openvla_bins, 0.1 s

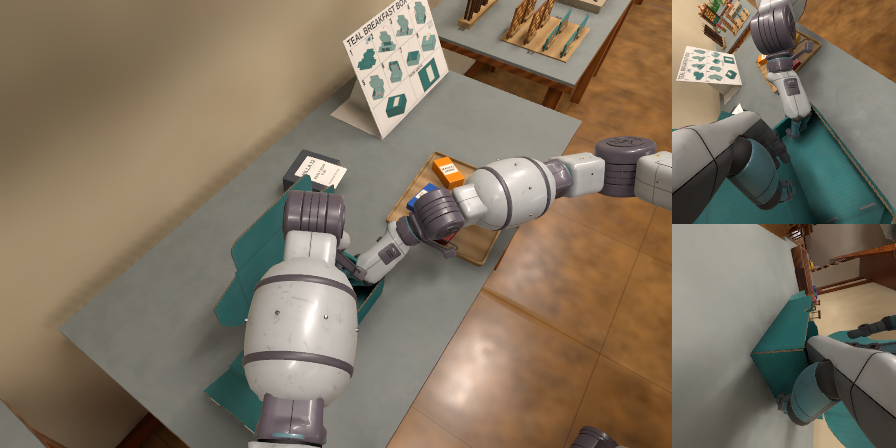R 30 99 1087, -55 14 83, -60 62 -50, 4, tips 21 51 150, 29 74 154, 6 76 156. L -49 102 915, -38 68 63, -44 46 -77, 29, tips 21 -34 153, 30 -82 155, 6 -83 154. Base. Camera 942, 1 -62 -79

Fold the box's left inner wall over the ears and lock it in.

128 128 128 128 128 128 0 128 128 128 128 128 128 128 128 128 122 136 122 138 131 127 72 128 129 128 128 127 128 128 127 128 128 128 128
